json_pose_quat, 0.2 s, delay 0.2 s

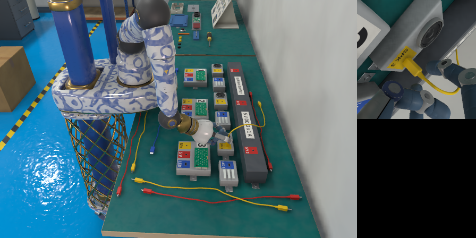R 423 -245 62, 78 24 -58, 53 23 82, 34, tips 0 29 103, 20 11 147, -20 12 146. Base. Camera 311 -1061 780, -6 79 -61, 100 6 -2
{"arm": {"position": [0.423, -0.245, 0.062], "rotation": [0.284, 0.504, 0.731, 0.362], "gripper": 0.034, "thumb": [0.000, 0.029, 0.103], "index": [0.020, 0.011, 0.147], "middle": [-0.020, 0.012, 0.146]}, "base": [0.000, 0.000, 0.000]}

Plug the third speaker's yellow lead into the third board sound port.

{"arm": {"position": [0.420, -0.227, 0.113], "rotation": [0.265, 0.536, 0.733, 0.325], "index": [0.019, 0.011, 0.147]}}
